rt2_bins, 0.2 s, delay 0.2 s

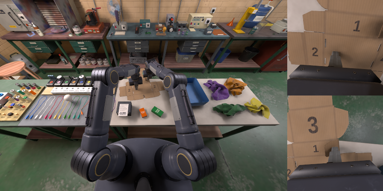R 721 -43 34, 27 5 -96, 19 -98 1, 0. L 614 67 14, 2 -1 -100, 19 -98 1, 0. Base. Head 0 54. Camera 44 0 691, 59 0 -81, 0 -100 0

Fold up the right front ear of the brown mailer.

0 101 102 124 124 142 128 252 128 128 128 128 128 128 254 128 128 128 128 128
